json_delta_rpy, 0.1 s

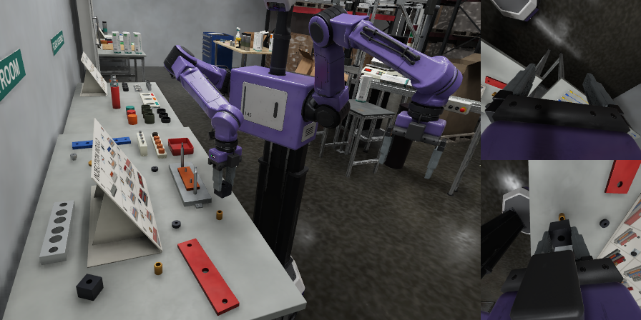R 438 86 136, 1 1 -100, 99 -15 1, 40. L 301 540 325, 0 0 -100, 0 100 0, 94. Base. Camera 1096 617 635, -73 -53 -44, -61 79 8

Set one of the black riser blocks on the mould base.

{"right": {"position": {"x": -3.1, "y": -19.6, "z": 11.7}, "rotation": {"roll": -0.2, "pitch": 0.0, "yaw": -3.4}, "grip": 0.31}}
